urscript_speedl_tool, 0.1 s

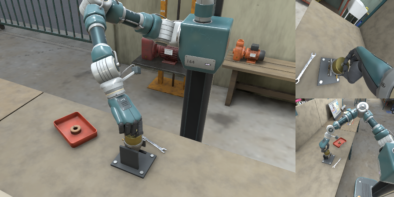R -46 552 606, 1 100 0, 62 0 -79, 0, tips 14 37 106, 19 55 108, 7 45 63, -10 43 56, -22 42 51. Camera 686, 1 56 83, 100 -1 0

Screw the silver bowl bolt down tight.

speedl(in_tool([0.000, 0.000, 0.000, 0.00, 0.00, 0.00]), a=5)
rq_move(255)
set_thumb([0.000, 0.000, 0.000])
set_index([0.000, 0.000, 0.000])
set_middle([0.000, 0.000, 0.000])
set_ring([0.000, 0.000, 0.000])
set_little([0.000, 0.000, 0.000])
